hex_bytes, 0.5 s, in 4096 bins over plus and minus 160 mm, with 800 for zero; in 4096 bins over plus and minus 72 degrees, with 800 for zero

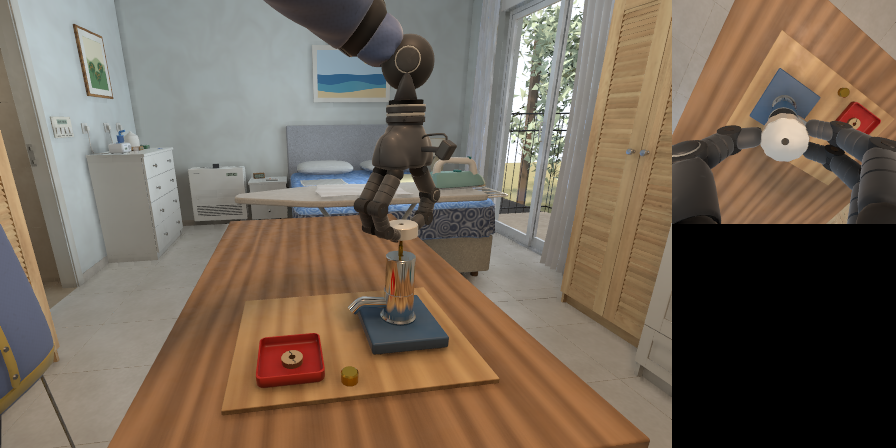R 108 183 563, 1 100 0, -78 1 -63, 47, tips 0 -36 161, 15 34 162, -15 33 163. Base. Camera 1197, 0 28 96, 100 1 0

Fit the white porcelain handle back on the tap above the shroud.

7F87EF94D800800800C8D8007D080E8008187F9800824801800800800
